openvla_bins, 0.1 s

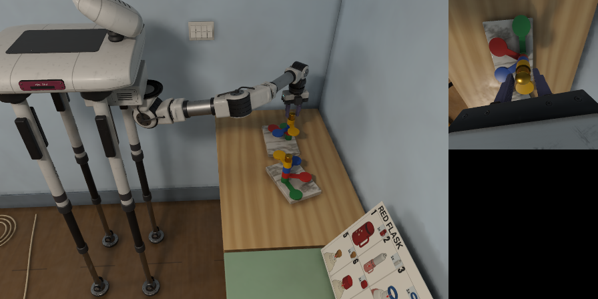R 317 -165 1649, -1 76 65, 98 -13 17, 40. Base. Camera 1124, 0 -76 -65

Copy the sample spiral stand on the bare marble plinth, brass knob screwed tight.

128 128 128 128 97 102 92 128 128 128
